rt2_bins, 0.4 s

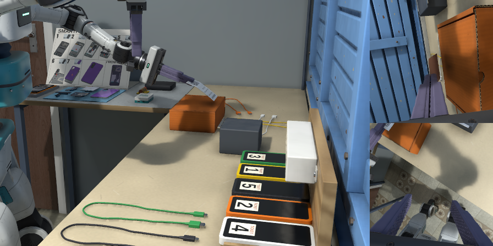R 440 -113 309, 0 34 -94, 0 -94 -34, 80. L 638 188 145, 87 -36 -34, -32 13 -94, 0. Base. Camera 376 -1318 441, 15 95 -28, 99 -16 0

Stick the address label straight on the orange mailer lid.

0 128 128 128 128 128 128 95 126 129 116 128 128 128 255 128 128 128
